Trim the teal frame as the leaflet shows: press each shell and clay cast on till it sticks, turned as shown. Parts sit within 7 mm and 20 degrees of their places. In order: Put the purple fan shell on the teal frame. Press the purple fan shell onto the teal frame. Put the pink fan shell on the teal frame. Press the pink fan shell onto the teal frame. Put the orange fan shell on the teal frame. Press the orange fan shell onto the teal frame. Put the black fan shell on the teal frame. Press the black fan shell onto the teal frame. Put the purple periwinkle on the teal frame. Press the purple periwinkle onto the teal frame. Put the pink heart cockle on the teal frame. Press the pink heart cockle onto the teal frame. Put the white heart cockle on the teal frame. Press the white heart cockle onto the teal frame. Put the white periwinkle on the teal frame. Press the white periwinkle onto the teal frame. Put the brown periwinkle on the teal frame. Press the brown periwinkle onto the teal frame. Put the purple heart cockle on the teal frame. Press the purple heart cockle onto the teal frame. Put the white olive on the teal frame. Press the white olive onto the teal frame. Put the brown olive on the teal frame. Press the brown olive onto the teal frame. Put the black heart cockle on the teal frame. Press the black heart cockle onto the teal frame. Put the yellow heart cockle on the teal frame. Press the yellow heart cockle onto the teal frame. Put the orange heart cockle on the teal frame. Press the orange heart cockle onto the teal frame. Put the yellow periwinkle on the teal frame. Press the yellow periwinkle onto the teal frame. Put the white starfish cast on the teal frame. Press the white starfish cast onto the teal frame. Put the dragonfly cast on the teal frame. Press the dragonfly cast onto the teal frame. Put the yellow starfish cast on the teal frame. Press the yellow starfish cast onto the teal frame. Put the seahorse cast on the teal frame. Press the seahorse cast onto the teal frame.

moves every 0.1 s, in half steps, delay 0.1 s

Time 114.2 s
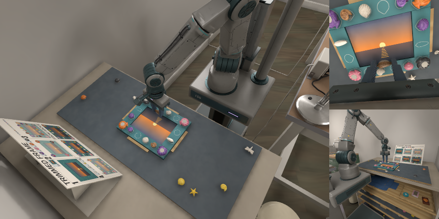C555 R483697384500600500427500568034e547580402

R408498556500486500500e437522488
R416500550499488502500
R434500538499490502500
R451500529500492503500
R476498515
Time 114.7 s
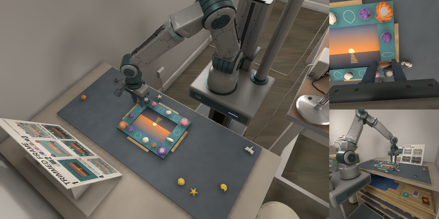C555 R460697397500600500419501559034e532586399

hold
hold
hold
hold
R501528498500498500509
R503552500
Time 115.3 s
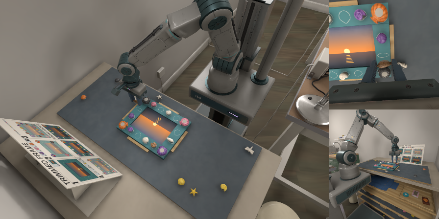C555 R458697398499600500418500558034e530587399

R501560498501498498500
R501546498500498500509
R503534500
R502522501
R500510500
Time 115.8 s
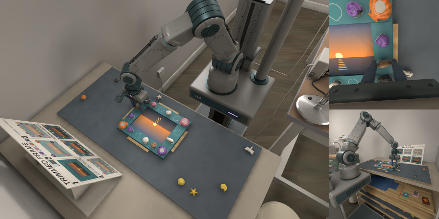C555 R459709398500600500417500556035e524591395

R498504499500500500510
R498504499500500500508
R500500500
hold
hold
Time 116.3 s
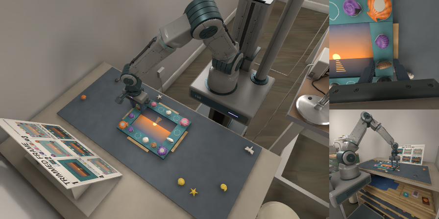C555 R459710398500600500417500556043e524591395

hold
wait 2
R500480500
R500462500
R500466500
R500484500501500498460
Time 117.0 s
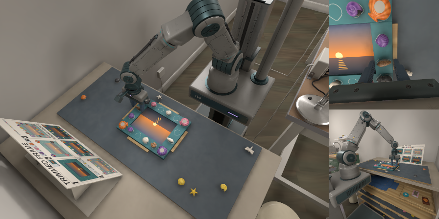C555 R459706398499600500417500556043e526590396

R500500500501500498460
R500504500500500500469
R502508501
R500510500
R500512500
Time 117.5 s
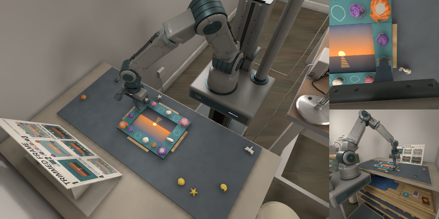C555 R459705398500600500417500556000e526589397

R500510500
R500508500
Re497506490
hold
hold
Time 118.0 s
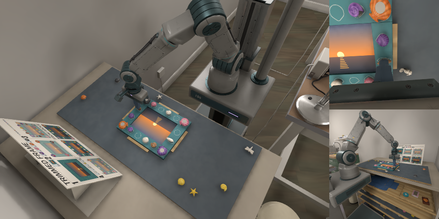C555 R459706398500600500417500556000e526590396

hold
R500488500
R498470503
R492460514500496500500
R484466528500494500540
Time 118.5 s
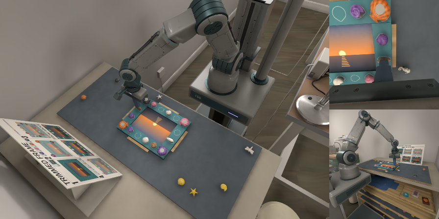C555 R458703399500600500417500556000e527589397

R470476547500490500540
R458484563500488500525
R449490582500484500500
R442494591500482500500
R438496596500480500500e443522530
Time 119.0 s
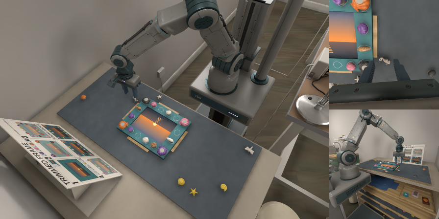C555 R449698413500600500412500547044e522588403

R438500596500480500500
R438500596502480501500
R438500596502482501500
R443504590500484500500
R448508581500484500500
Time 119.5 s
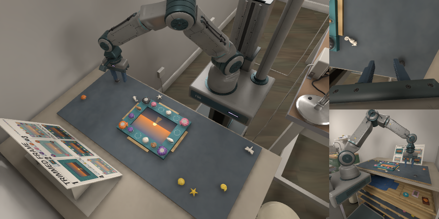C555 R433698438500600500405500531044e507595412

R461518563502486501500
R471526546500490503500
R486522522
R496508509
hold
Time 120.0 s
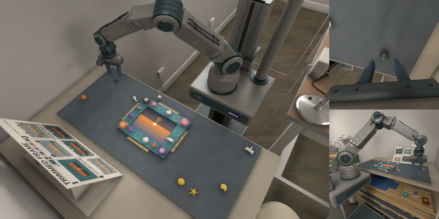C555 R425702450500600500403500523044e497601420

hold
hold
R498528499501496498500
R500554497501494498500e478524493
R500560497500494500500e478526493
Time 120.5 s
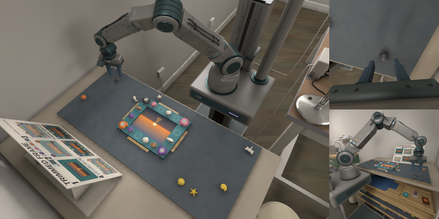C555 R425705450500600500402500521044e496602420

R500542500
R502522501
hold
hold
R500500500500500500460
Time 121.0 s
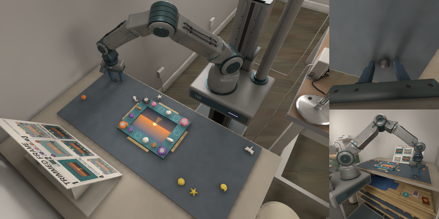C555 R425713450500600500402500519044e493606419

R500500500500500500460
R500500500500500500468
hold
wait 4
R500480500
R501460498
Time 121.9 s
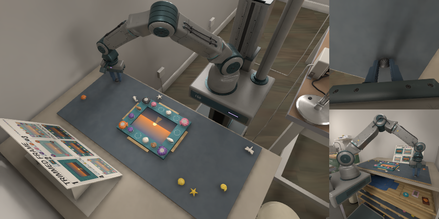C555 R425713450500600500402500519024e493606419

R511442488
R522438477500498500500
R538446459500496500500
R551462445501494498500
R561478431501494498500
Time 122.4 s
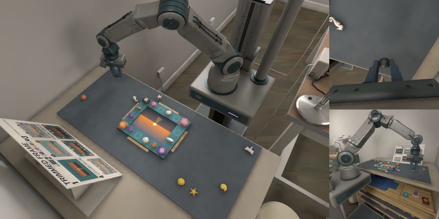C555 R431700444499600500402499518024e501598418

R570486423500494497500e565460469
R575494419498494499500e567462470
R576498417498492499500
R575500419500492500500
R575500419500492500500
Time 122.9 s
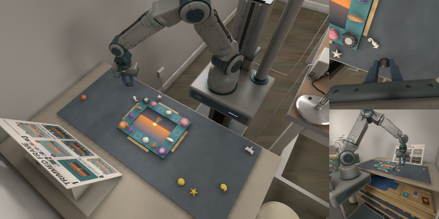C555 R449697424500600500401500512024e518588411

R576500417500494500500
R575500416500494497500
R574500418500494497500
R575500419498492499500
R575500419500492500500e552486497
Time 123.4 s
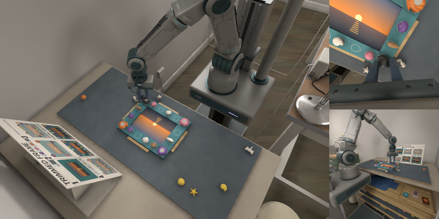C555 R468697404500600500400500506024e533581410

R576500417500492500500e549488494
R575500416500494500500
R575500419498494499500
R575500419498494499500
R575500419500492497500
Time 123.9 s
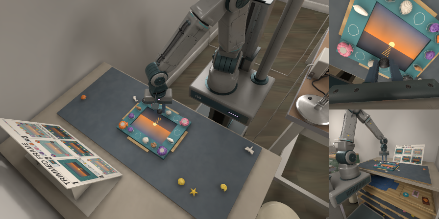C555 R487697383500600500400500500024e545578409

R569500424500492500500
R563500432500494500500
R549500447498496499500
R536500462498496499500
R518500479
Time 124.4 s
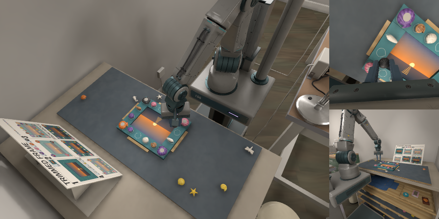C555 R503697366500600500400500495024e552577408

hold
hold
hold
hold
R500526503500500500509
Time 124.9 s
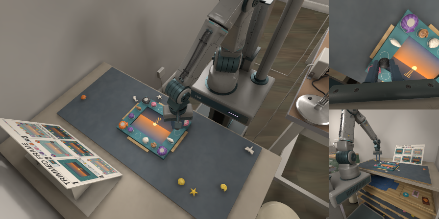C555 R505697364500600500400500494024e552578407

R499550504
R499556504
R499544502500500500509
R500532503e494514471
R500522500e497510478
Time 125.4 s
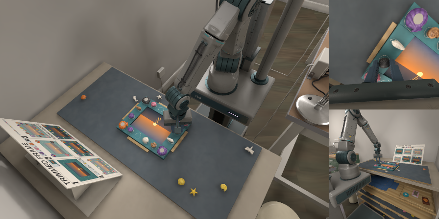C555 R504708365500600500400500494026e549580400

R500512500e498506489
R500506500500500500510
R500506500500500500508
hold
R500498500
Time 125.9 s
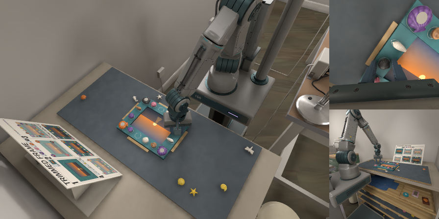C555 R504710365500600500400500494034e549582397

hold
hold
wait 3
R500480500
R500464500
R500468500
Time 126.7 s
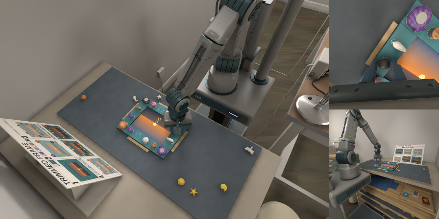C555 R504710365500600500400500494034e549581398

R500486500501500498466
R500500500
R500504500
R502508501
R500510500
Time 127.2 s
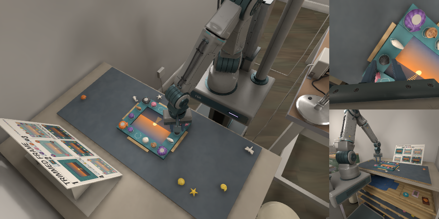C555 R504705365501600500400501494034e551580401

R500510500
R500510500
hold
hold
R499488502
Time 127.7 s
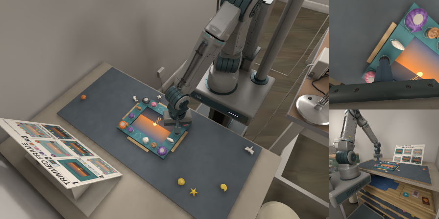C555 R504706365501600500400501494000e550581400

R500470500
R500460487499492502500
R501464471499482502540
R503474450500468500540
R502482434502456501525
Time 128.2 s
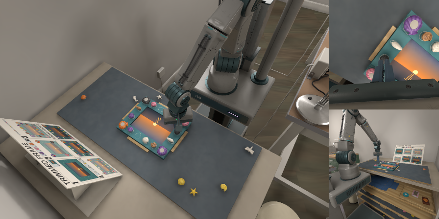C555 R505700363500600500401500488019e552579404

R502490417502446501500
R503494405500438500500
R502498400500434500500
R502498400500434500500
R504500401500434500500
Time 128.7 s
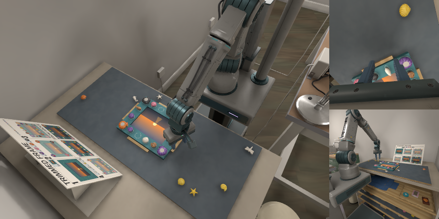C555 R505697342500600501417500443044e550583394

R503500402498436499500e487534448
R504504408497440500500
R505508416497446500500
R502520434499456502500
R499526454500470500500
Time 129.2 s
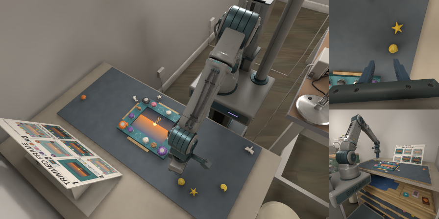C555 R507698318500600500459500409044e546592381

R501520476500484500500
hold
R500500500
hold
hold
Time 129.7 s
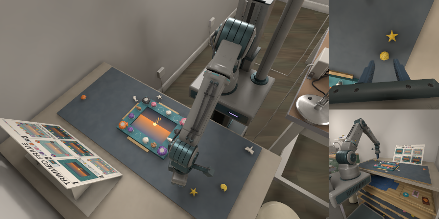C555 R507702312500600501473501404044e544596376

R500528500
R499554502
R497562500
R497542500
R500522500
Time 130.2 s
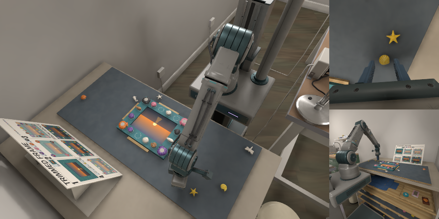C555 R506710311500600501473501404044e542599373

hold
hold
hold
R500500500498500499460
R500500500500500500460
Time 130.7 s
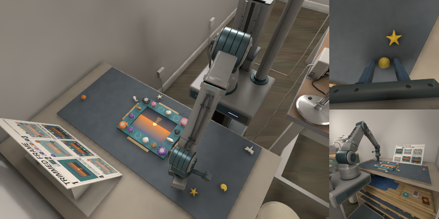C555 R507713311500600500472500404044e542601372

R499500502500500500462
hold
R500500500
hold
hold
R500480500
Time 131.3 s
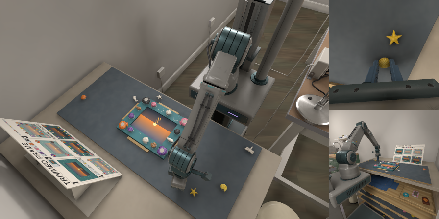C555 R506713311500600500472500404024e542600372

R499460502
R494440508500508500500
R488438516500522500500
R479446524500538500500
R471462533500552500500e513480520
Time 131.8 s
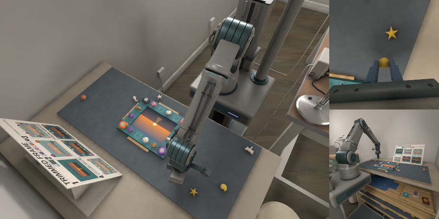C555 R505702313500600500463500407024e543596377

R463478540500564500500e509486514
R458486546500572500500e506490512
R456494549501576498500
R456498549501576498500
R456502549500576500500
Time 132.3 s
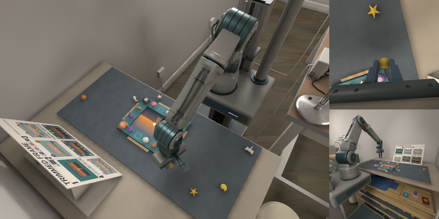C555 R495697324500600500417500444024e545592381

R456500549500576500500
R456500549500578500500
R456500549501578498500
R456500549500576500500e498502496
R456500549500576500500e498504493
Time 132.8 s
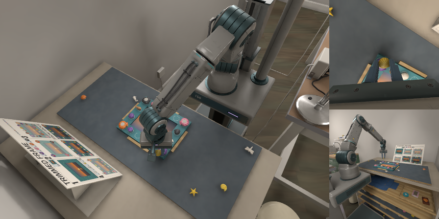C555 R484697336500600500400500509024e543592382

R457502548500576500500e496506492
R456500549500576500500
R456500549500576500500
R456500549500578500500
R456500549501578498500
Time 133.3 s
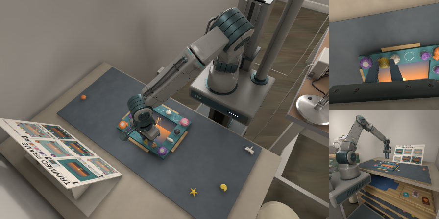C555 R472697349500600500428500569024e542593381

R456500549501576498500
R459500545500570500500e488516486
R465500541500564500500e488516486
R472500531500550500500e490512490
R479500524500536500500e490508493
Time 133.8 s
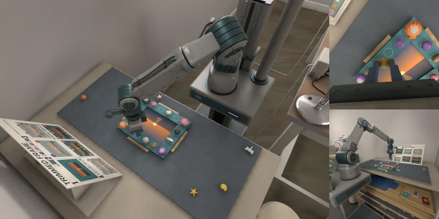C555 R462697360500600500482500598024e538596378

R488500513500520500500
hold
R500500500
hold
hold
R501526498500500500509
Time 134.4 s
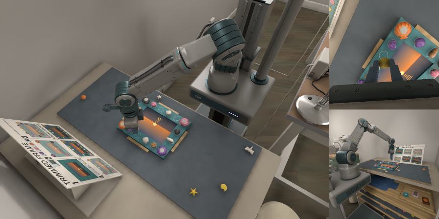C555 R460697362500600500494500600024e537597377

R504550498
R504558498
R501546498499500502509
R500532500
R500522500
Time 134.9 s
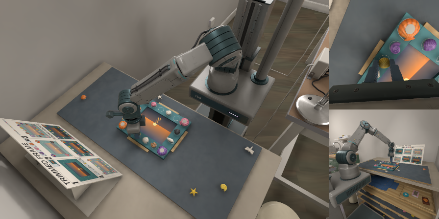C555 R461708362500600500495500600026e534601374

R500510500
R500506500500500500510
R500506500501500498508
hold
hold
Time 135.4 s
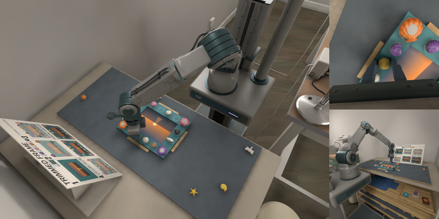C555 R461710362500600500495500600034e533602374

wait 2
R502480501
R502464501
R500466500
R500484500500500500466
R500500500
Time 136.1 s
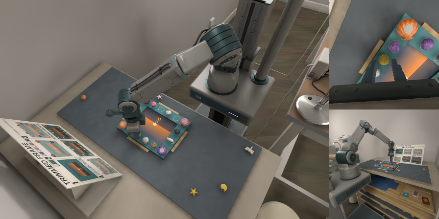C555 R461705362500600500495500600034e535600375

R500504500
R500508500
R500510500
R500512500
R500510500
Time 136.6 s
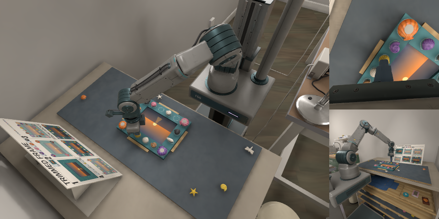C555 R461706362500600500495500600000e534600375

R500506500
hold
R500506500
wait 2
R500486500
R499468502500498500500
R488460509500492500500e506488512
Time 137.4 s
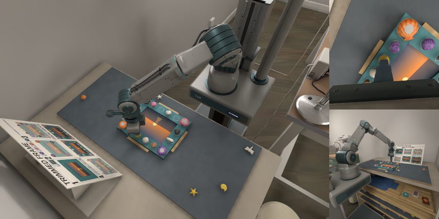C555 R461705362500600500495500600000e534600375

R474466521500484500540e490492513
R454476535500470500540e470496520
R440482547500460500540
R425488561500450500511
R415492567500444500500
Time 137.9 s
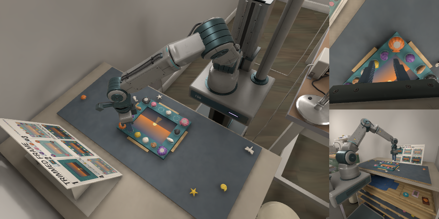C555 R451698370500600500472500596045e530598380

R409496572500440503500
R409500572500440503500
R410500570502440501500e426528540
R410500570500440500500e426534540
R410500570500440500500
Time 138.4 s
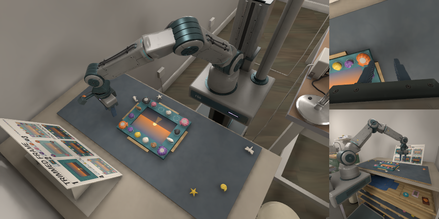C555 R428697387500600500427500569045e511603390

R412500572499440502500
R410500570500440503500
R410498570500440503500
R410500570502440501500
R412500572500440500500
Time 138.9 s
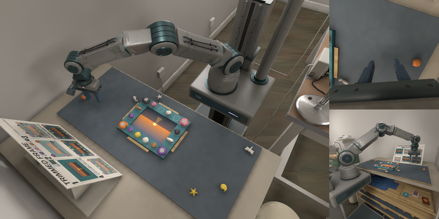C555 R405697405500600500402500522045e492614403

R418504566500444500500
R423508560499450502500
R439520545500460503500
R458526533500470503500
R478520516
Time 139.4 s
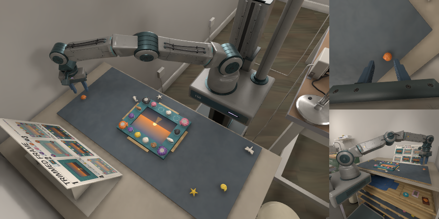C555 R386700420501600500402501479045e475635420

hold
R498500499500500500500
hold
hold
hold
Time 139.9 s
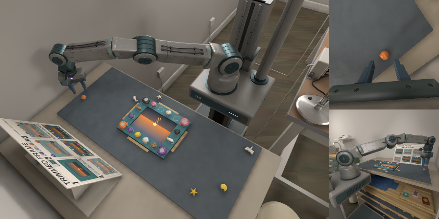C555 R385702421500600500403500475045e473641423

R501528498
R501554498
R501560498
R498542499
R500522500
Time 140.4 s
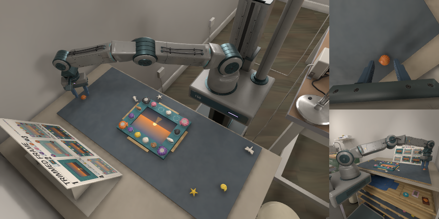C555 R385711421500600500403500475045e472642422

R500510500
hold
hold
R500500500500500500460
R500500500500500500460
R500500500500500500473
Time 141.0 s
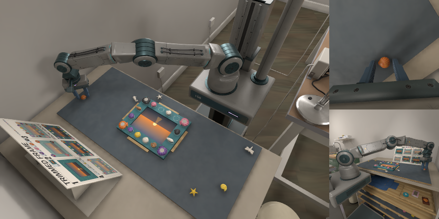C555 R385713421500600500403500475040e472643422

hold
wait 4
R502500501
hold
hold
hold
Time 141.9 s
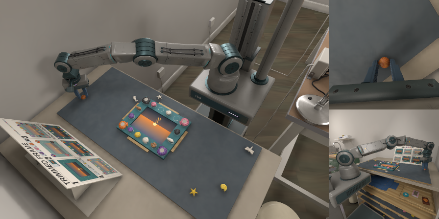C555 R385713421500600500403500475027e472643422

R501480498
R504460498500502500500
R516440495500510500500
R532438491500518500500e531428471
R556444482500532500500
R578460476500544500500
